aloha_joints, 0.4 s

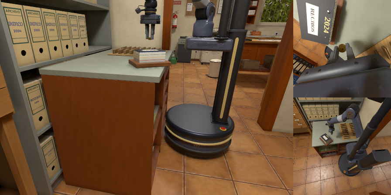R joints -52 44 82 0 53 -18, 361 381 924, 1 0 -100, 94 -34 1, 25. Torso joints 533. Base. Camera 74 1410 968, 26 -89 -38, -96 -29 1
[-0.903, 0.767, 1.438, -0.005, 0.932, -0.312, 0.22, 0.533, 0.000, 0.000, 0.000]

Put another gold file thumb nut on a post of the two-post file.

[-1.023, 0.814, 1.353, -0.001, 0.968, -0.308, 0.00, 0.533, 0.000, 0.000, 0.000]
